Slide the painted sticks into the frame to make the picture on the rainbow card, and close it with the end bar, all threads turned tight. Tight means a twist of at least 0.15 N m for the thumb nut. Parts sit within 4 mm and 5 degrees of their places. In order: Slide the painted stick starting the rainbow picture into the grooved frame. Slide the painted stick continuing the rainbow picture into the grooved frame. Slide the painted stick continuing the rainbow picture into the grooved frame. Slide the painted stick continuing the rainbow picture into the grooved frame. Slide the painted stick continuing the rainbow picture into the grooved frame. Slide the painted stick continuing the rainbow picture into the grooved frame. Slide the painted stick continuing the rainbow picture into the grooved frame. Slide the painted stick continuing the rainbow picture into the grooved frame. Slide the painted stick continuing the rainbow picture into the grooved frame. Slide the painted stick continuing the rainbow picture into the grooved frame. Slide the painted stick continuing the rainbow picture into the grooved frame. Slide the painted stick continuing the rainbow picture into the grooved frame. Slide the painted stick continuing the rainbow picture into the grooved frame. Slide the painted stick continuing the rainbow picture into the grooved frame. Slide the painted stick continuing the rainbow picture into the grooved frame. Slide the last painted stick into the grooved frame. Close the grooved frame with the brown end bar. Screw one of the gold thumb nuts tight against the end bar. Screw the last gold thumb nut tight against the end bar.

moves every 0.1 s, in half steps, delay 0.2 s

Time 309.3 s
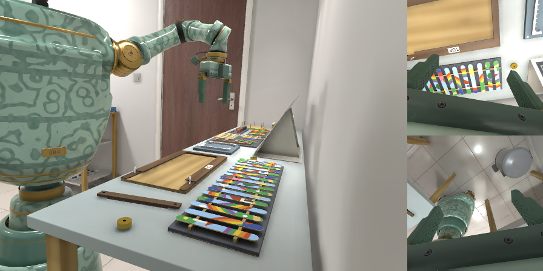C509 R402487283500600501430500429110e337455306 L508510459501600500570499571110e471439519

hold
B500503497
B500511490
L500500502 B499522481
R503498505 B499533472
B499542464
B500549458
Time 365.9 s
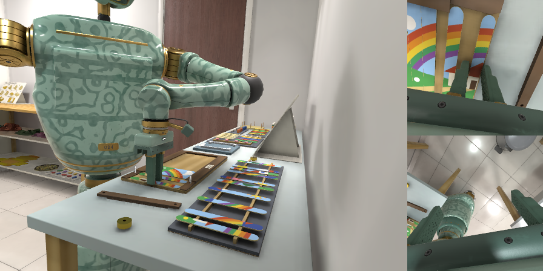C509 R392487311500600501412500452110e337455352 L470562402500600499463499407021e532497438

L514500536500498500500
L509500525
L505496514500496500500
L506472508500476500500
L515450508502448500500
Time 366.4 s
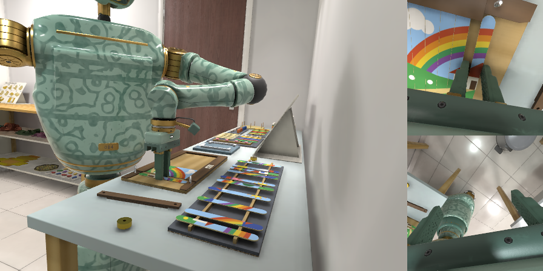C509 R392487311500600501412500452110e337455352 L473562410500600499464499407021e536497444

L536448513502420500500
L557460520502402500500e534460557
L572478525500396500500
L576490526500394500500
L578496525502392500500
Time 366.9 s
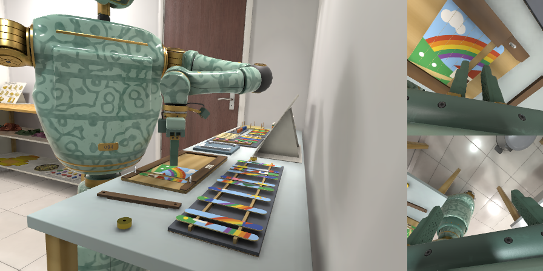C509 R392487311500600501412500452110e337455352 L484552413500600499534499406021e543487455

L578498525502392500500
L578498525500394500500
L580498525500394500500
L580498525500394500500
L578498525502392500500
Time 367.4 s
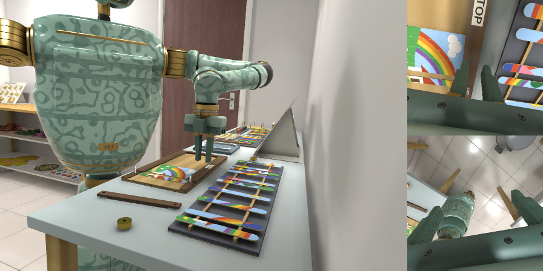C509 R392487311500600501412500452110e337455352 L505551420500600499597500476021e548482477

L578498525502394500500
L578498525502394500500
L575498524500400498500
L569498522500408498500
L558498518500422500500
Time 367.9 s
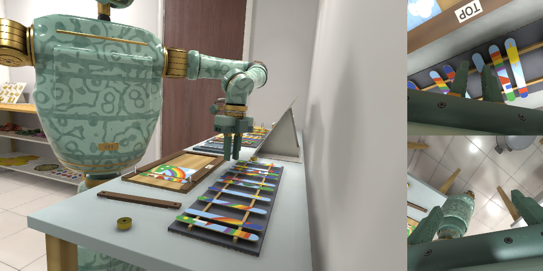C509 R392487311500600501412500452110e337455352 L526551426500600500575500566021e547480494

L546498515500436500500
L527498508500462498500
hold
hold
L500500500
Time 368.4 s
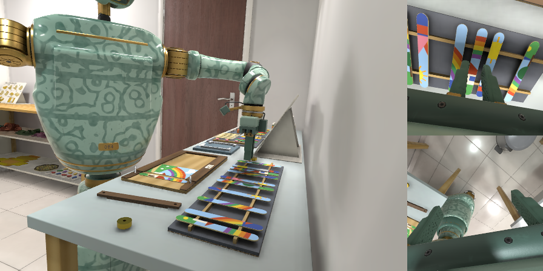C509 R392487311500600501412500452110e337455352 L536551430500600500537500593021e546479499

L502502500
L511512496
L520524492
L520532492
L514534495
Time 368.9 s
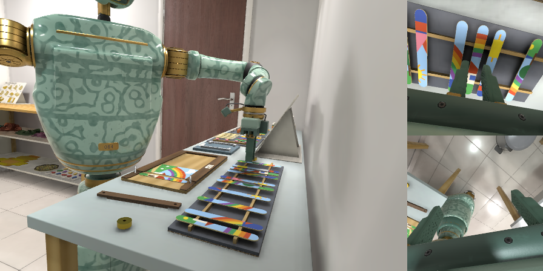C509 R392487311500600501412500452110e337455352 L538553429501600500538500593021e546480498

L506530499
L501524502
L500514502
hold
hold
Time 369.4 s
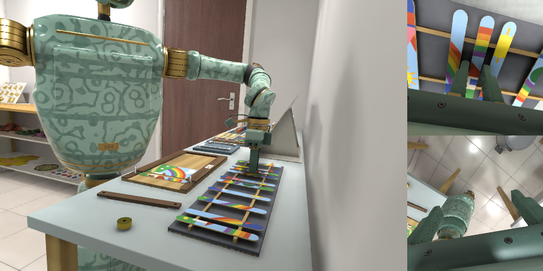C509 R392487311500600501412500452110e337455352 L540560428501600500538500593021e546482496

L498498500
L498498500500500500493
hold
L500494500500504500500
L496470499500522500500
L487446495500546500495
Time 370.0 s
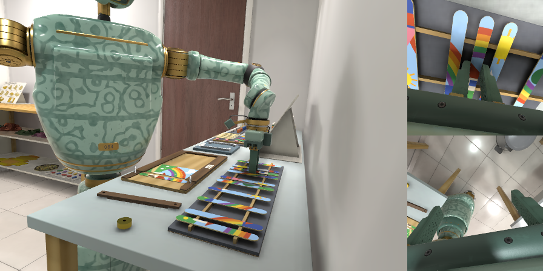C509 R392487311500600501412500452110e337455352 L540560428501600500538500593017e546482496

L457444484500578500500
L428460473500600500500e508490467
L412478465500612500500e509494443
L408492462500614500500
L404500463500614500500
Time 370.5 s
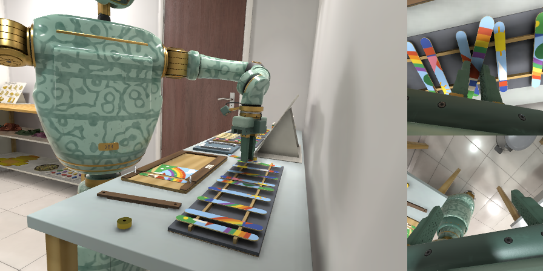C509 R392487311500600501412500452110e337455352 L529550424501600500585499553017e547480491

L404500463500612500500
L404500463500612500500
L406500464500612500500
L406500464500614502500
L406500462500612502500
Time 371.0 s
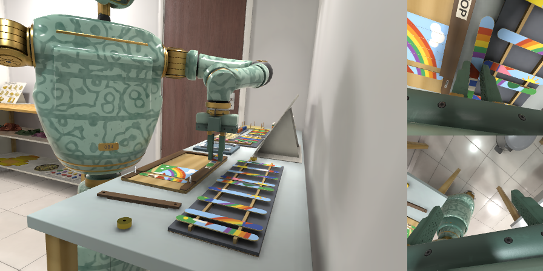C509 R392487311500600501412500452110e337455352 L504550413501600500589499454017e547483468

L406500462500612500500
L406502462498612500500
L408514462498612500500
L416526466498606501500
L441540478500572502500
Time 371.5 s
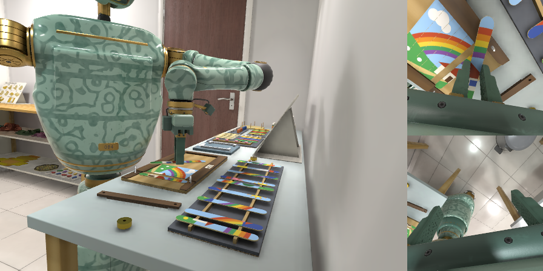C509 R392487311500600501412500452110e337455352 L482550404501600500516500401017e539487447

L470548489500532502500
L491546496498508500500
L498534500
L500518502
hold
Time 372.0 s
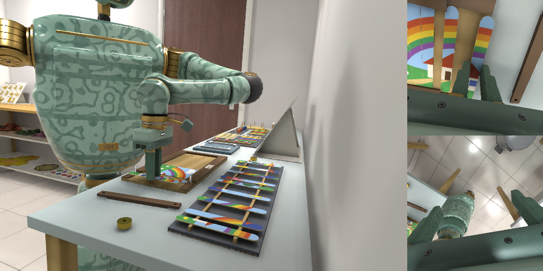C509 R392487311500600501412500452110e337455352 L468560399500600499463499407017e530498436

hold
hold
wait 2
L502498499
hold
hold
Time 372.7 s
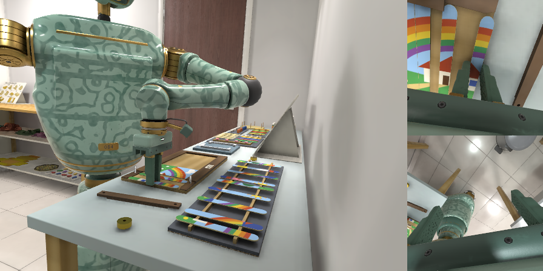C509 R392487311500600501412500452110e337455352 L468562399501600499463499407017e530499436

hold
L500500502500500500510
L500500502500500500505
hold
hold
L501498504
